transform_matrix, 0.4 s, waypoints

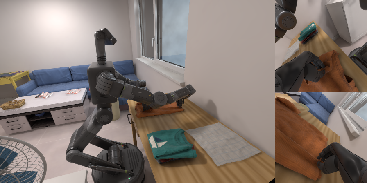R 608 -50 790, 0 3 -100, 8 100 3, 5, tips 15 37 123, 22 57 126, 3 58 125, -13 60 122, -29 62 110. L 298 -2 800, 0 0 -100, -1 100 0, 4, tips 15 -38 124, 21 -57 126, 4 -58 125, -14 -60 122, -29 -61 110. Base. Camera 61 -916 1362, 19 90 -39, 97 -23 -7
right matrix: -0.997 0.083 0.001 0.608 0.083 0.996 0.032 -0.050 0.001 0.032 -0.999 0.790; gripper: 0.005; thumb: 0.015 0.037 0.123; index: 0.022 0.057 0.126; middle: 0.003 0.058 0.125; ring: -0.013 0.060 0.122; little: -0.029 0.062 0.110
left matrix: -1.000 -0.006 -0.001 0.298 -0.006 1.000 0.001 -0.002 0.001 0.001 -1.000 0.800; gripper: 0.004; thumb: 0.015 -0.038 0.124; index: 0.021 -0.057 0.126; middle: 0.004 -0.058 0.125; ring: -0.014 -0.060 0.122; little: -0.029 -0.061 0.110
base: 0.000 0.000 0.000

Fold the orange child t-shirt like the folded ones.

right matrix: -0.997 0.083 0.001 0.607 0.083 0.996 0.033 -0.011 0.002 0.033 -0.999 0.793; gripper: 0.034; thumb: 0.015 0.022 0.124; index: 0.021 0.071 0.125; middle: 0.004 0.071 0.125; ring: -0.013 0.072 0.121; little: -0.028 0.073 0.109
left matrix: -1.000 -0.006 -0.001 0.298 -0.006 1.000 0.000 0.039 0.001 0.000 -1.000 0.806; gripper: 0.034; thumb: 0.015 -0.023 0.125; index: 0.021 -0.072 0.125; middle: 0.004 -0.071 0.125; ring: -0.013 -0.071 0.122; little: -0.028 -0.073 0.109
